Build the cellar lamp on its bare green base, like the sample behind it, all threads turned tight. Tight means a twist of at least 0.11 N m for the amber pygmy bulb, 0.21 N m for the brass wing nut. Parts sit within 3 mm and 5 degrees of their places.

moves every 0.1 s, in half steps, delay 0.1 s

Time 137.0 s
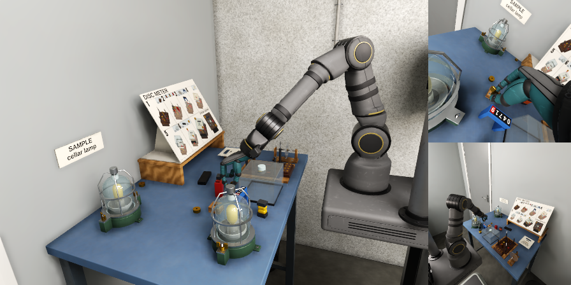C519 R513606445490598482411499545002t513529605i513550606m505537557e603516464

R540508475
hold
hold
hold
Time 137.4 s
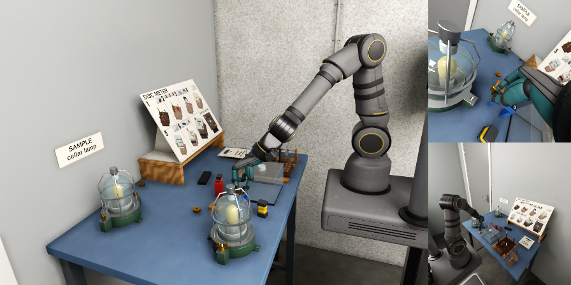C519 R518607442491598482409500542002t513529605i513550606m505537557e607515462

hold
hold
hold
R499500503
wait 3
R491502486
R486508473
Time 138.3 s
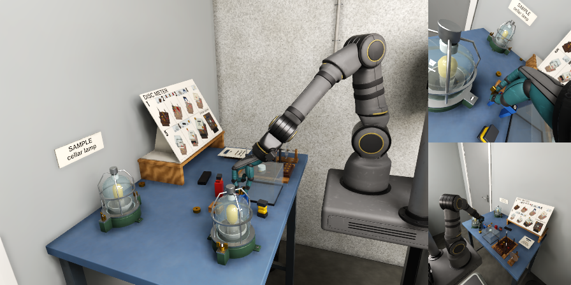C519 R517607442491598481409500542002t513529605i513550606m505537557e606515462

R480518463500498500500
R481528464
R487536475e450516516
R493538486
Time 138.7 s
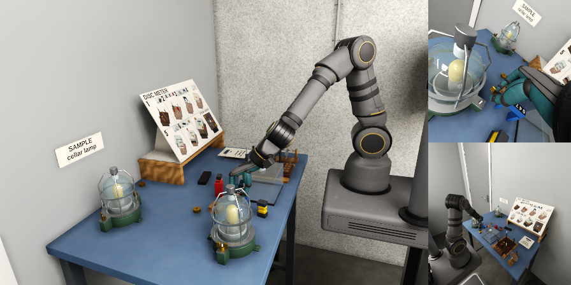C519 R515611436492598482409500542002t513529605i513550606m505537557e599517464

R498530494498500501500
hold
hold
hold
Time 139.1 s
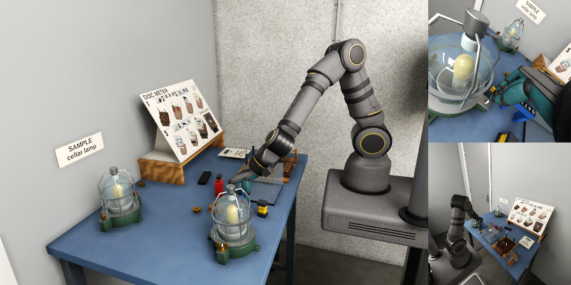C519 R514615435491598481409500542002t513529605i513550606m505537557e595518465

hold
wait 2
Rt500506498i501495499
hold
hold
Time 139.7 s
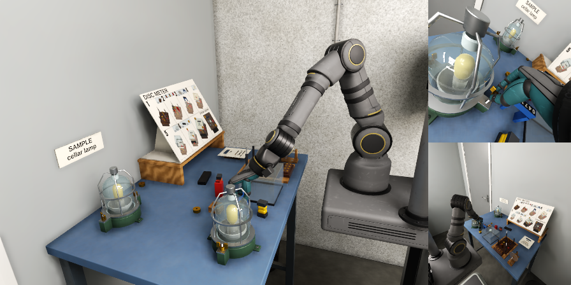C519 R514615435491598481409500541002t513530605i513551606m505537557e595518465

hold
R503500501
R508500499
R511500496
R513500495
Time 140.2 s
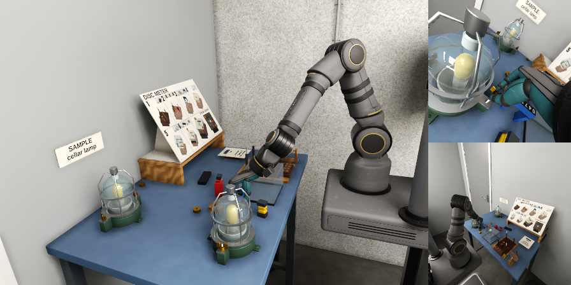C519 R515615435491598481409500542001t513530605i513551606m505537557e596518465

R509502497
R506504500
R503506501
R501508502
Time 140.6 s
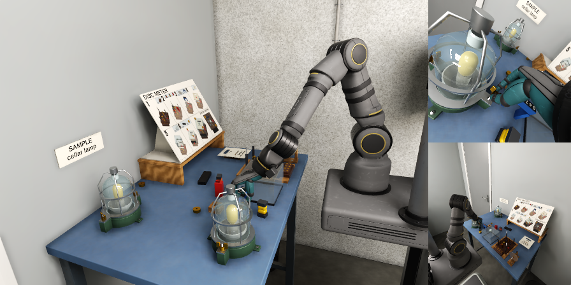C519 R516615434491598481409500542001t513530605i513551606m505537557e596518464

hold
R499506503
R499506503
hold
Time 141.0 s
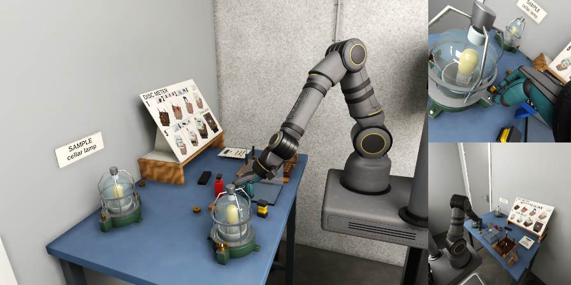C519 R516616434491598481409500542001t513530605i513551606m505537557e595518464

R501504502
R501504502
R501508502
R501510502
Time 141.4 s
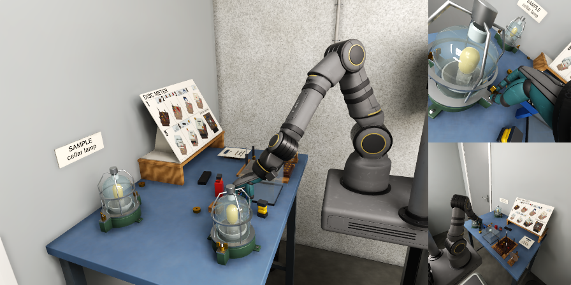C519 R516617434491598481409500541001t513530605i513551606m505537557e594519465

R501510502
R501510502
R499512503
R499512503
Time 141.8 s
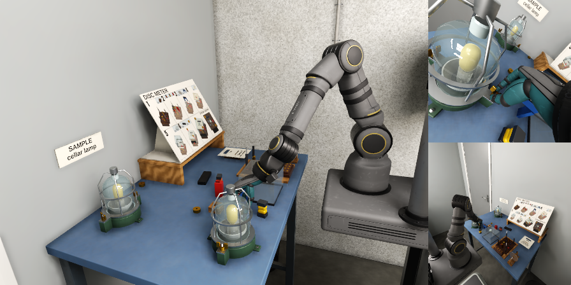C519 R517619434491598481409500541002t513530605i513551606m505537557e593519465

hold
Rt499505498i500494498
hold
hold
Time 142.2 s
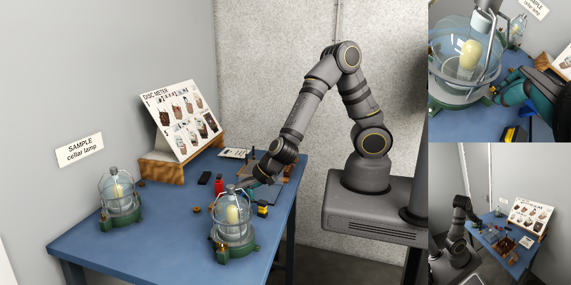C519 R516620434491598481409500542003t513528605i513551606m505537557e592520465

hold
Rt500505499i501496499
Rt500502500i500499500
Rt500499500i500501500
Rt500499500
Rt500498500i500502500
R500500500t500497500i500502500
Rt500495500i499506500m500500501
Rt500490500i500510500m500500502
Rt500489500i500511500m500500504
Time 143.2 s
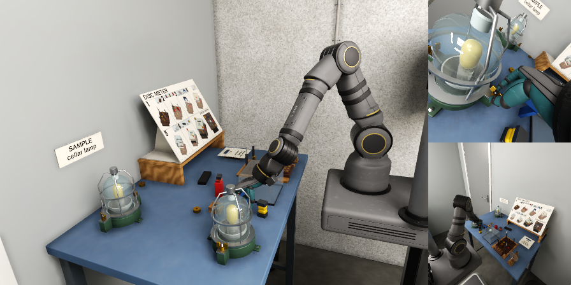C519 R516621434491598481409500542009t513524605i513555606m505537557e592520465

Rm500499503
Rm500500503
hold
hold
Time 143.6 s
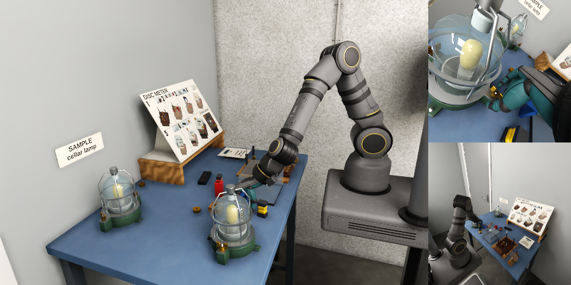C519 R516621434491598481409500541024t513514605i513564606m505537562e592520465

Rm500500501
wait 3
R506490498495500498500
R516482496487500494500
R526478501483500493500
R534482511480498492500
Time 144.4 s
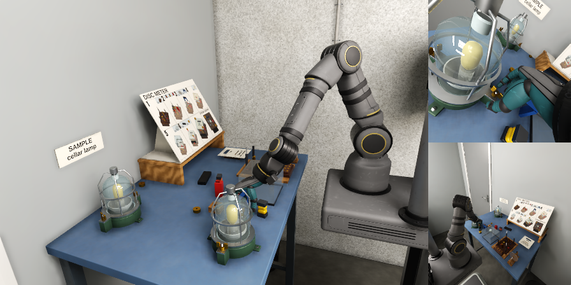C519 R518619433493597477409503541024t513514605i513564606m505536562e595518465

R536490512480498492500
R537494508482498492500
R535498496487498492500
R529500485
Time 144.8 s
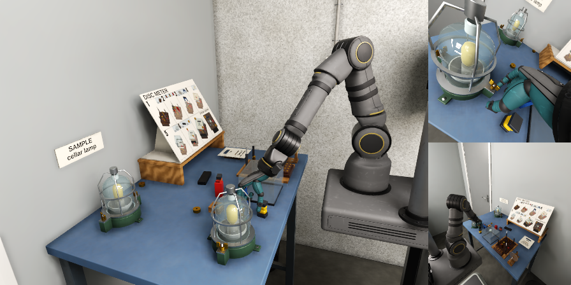C519 R524617434497595467409511540026t513514605i513568606m505536562e602516464

R516500475i500495499
R501500468497500499500i500494499
R487500469i500494499
R473502474
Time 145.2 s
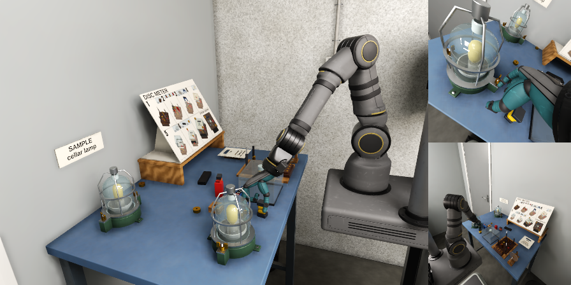C519 R526617431499594465409514539025t513514605i512566605m505536562e602516463

R465500485i501497500
R461500497
R464500511
R471500521i501504501
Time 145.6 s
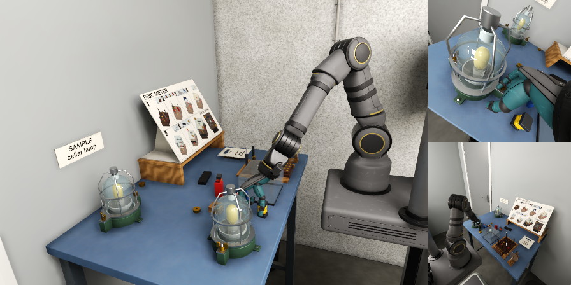C519 R521617428499594465409514539021t513514605i513559604m505536562e596518465

R486502531i501506501
R500502534i500507501
R514502533i499508501
R527500528i499508501
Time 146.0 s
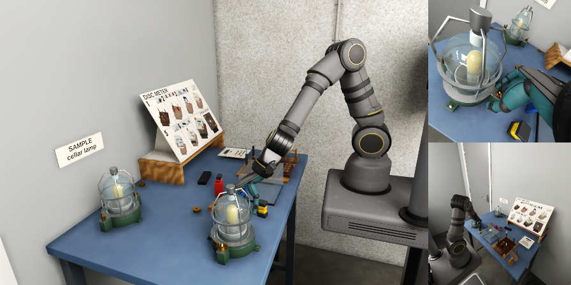C519 R519617432499594465409514539022t513514605i514561605m505536562e597518466

R535500519i498507500
R539500509
R536502493i498498500
R527502482i499495500
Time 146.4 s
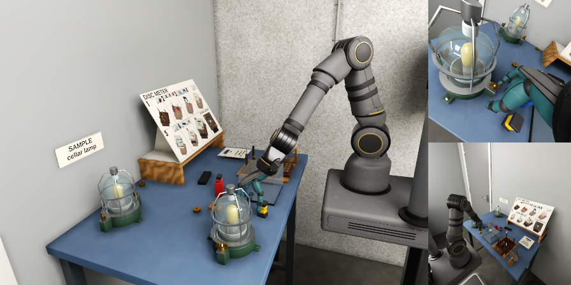C519 R524617434499594465409514539028t513514605i513573605m505536562e602516464

R513500472i499492500
R499502468i500490500
R485502469i502488500
R470502470i503489499
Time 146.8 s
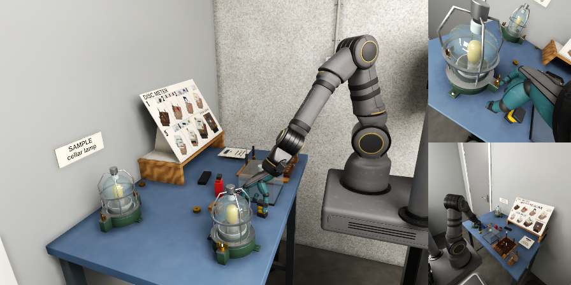C519 R526617431499594465409514540026t513514605i511569605m505536562e601516464

R463500486
R461500499
R467500514
R475502526i500504501
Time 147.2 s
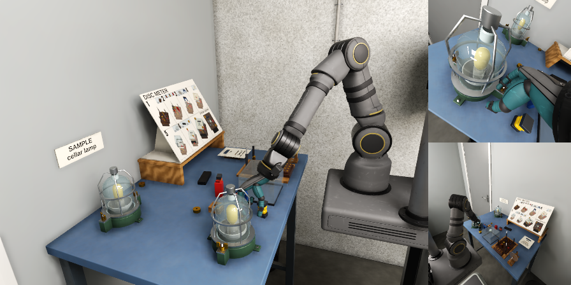C519 R521617428499594465409514539021t513514605i513558604m505536562e596518465

R491500533i500506502
R506502534i499508502
R520502533i499509501
R531502527i499508500
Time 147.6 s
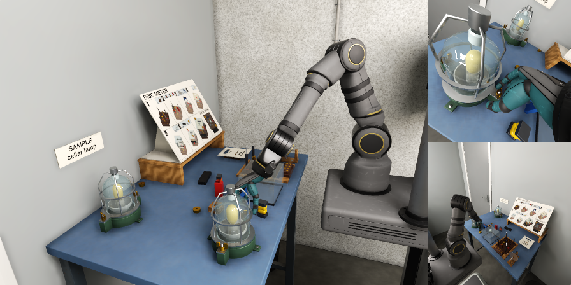C519 R519617432499594465409514539022t513514605i514561606m505536562e597518466

R538500516i499506500
R539500503i498502500
R534500488i498498500
R523502477i498494500
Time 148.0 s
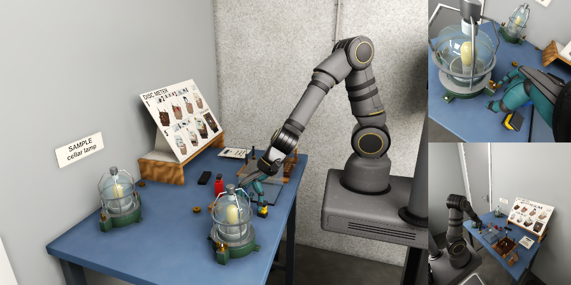C519 R524617434499594465409514539028t513514605i513573606m505536562e602516464

R509502471i500492500
R495502468i501490500
R479500471i502490500
R468500477i502491499e459512517
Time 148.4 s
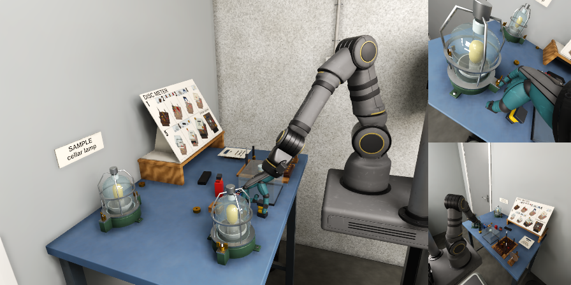C519 R525618430499594465409514540026t513514605i511567605m505536562e600516464

R462500490i502495499e461514521
R462500505
R468500518i501502501
R480500526i500505501
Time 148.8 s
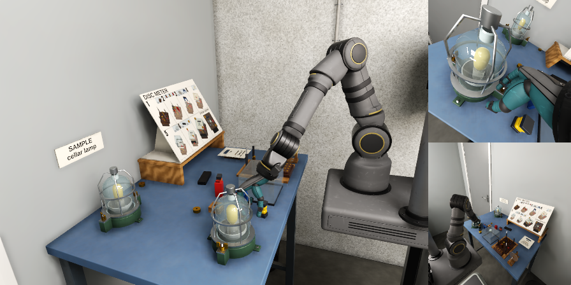C519 R520618428499594465409514540020t513514605i513557604m505536562e595518467

R496500531i500507501
R510502535i499509501
R526502531i499510501
R534502524i499509501
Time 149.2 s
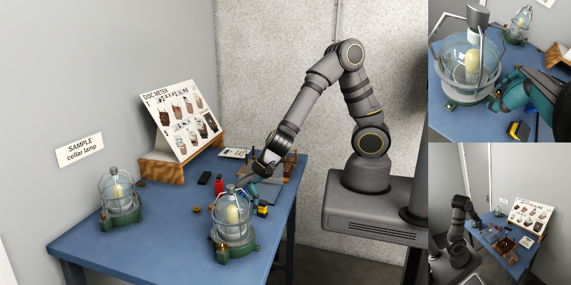C519 R519618432499594465409514539022t513514605i514561605m505536562e597518467

R540500511i498505500
R540500498
R531500485i498496500
R518500474i499493500
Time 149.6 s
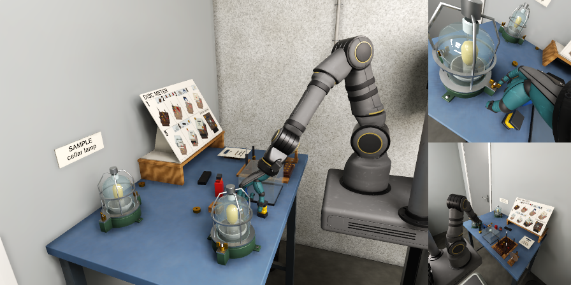C519 R525618434499594465409513539028t513514605i512573605m505536562e602516464

R504502469i500491500
R488502468i501490500
R475502473i502490500
R465500481i502492500
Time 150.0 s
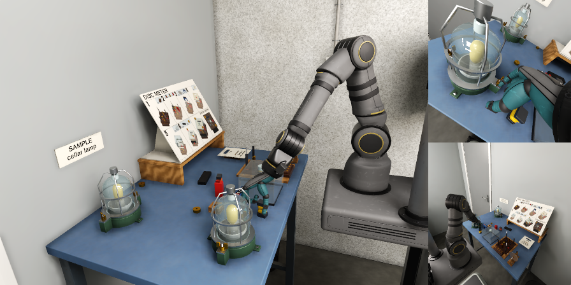C519 R525618430499594465409514540025t513514605i511566605m505536562e599517464

R462500495
R463500509i501500500
R474500522i501503500
R486500531i501506500
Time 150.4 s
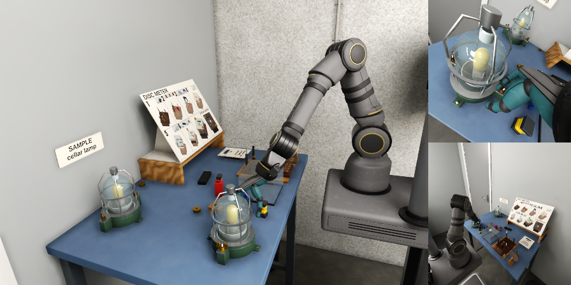C519 R520618429499594465409514539020t513514605i513557605m505536562e595518466

R502500533i500508501
R516502532i499509501
R525502527i499509501
R531502521i498507500
